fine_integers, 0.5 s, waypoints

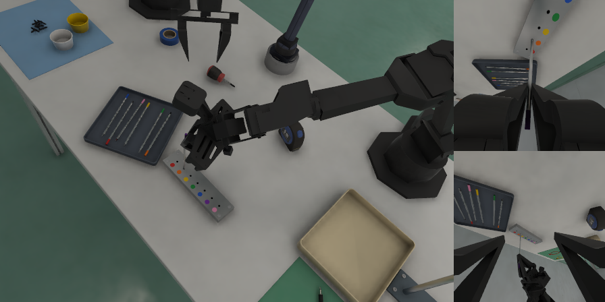R 307 -72 170, 41 40 -82, -70 71 -1, 66. L 493 44 125, 17 -60 -78, 96 30 -1, 3. Camera 785 295 713, -48 -25 -84, -63 77 14
30654,-7200,16983,-9751,23592,3007,6600,49323,4433,12530,15107,20593,-5437,342

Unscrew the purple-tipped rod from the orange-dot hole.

30652,-7192,16969,-9767,23592,2999,6600,49419,4557,12536,6703,23862,-2618,0
